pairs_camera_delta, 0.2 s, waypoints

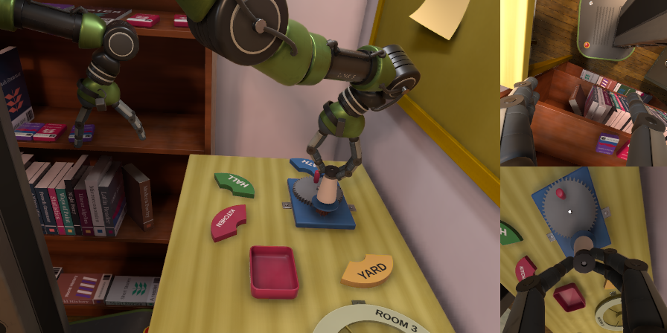R 177 7 803, -6 85 52, 96 19 -21, 20, tips 0 -20 144, 12 17 145, -12 18 145. L -340 -71 901, 2 84 54, -96 17 -23, 126, tips 0 75 145, 12 -74 147, -12 -74 147. Camera 1339, 7 -85 -51

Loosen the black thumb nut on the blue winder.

R: position x=+1 y=-2 z=-1 rotation rx=+2.2 ry=-32.3 rz=-18.8 grip=-15 thumb thumb_x=+0 thumb_y=+25 thumb_z=-11 index index_x=+0 index_y=-18 index_z=-7 middle middle_x=+0 middle_y=-19 middle_z=-7 | L: position x=+0 y=+0 z=+0
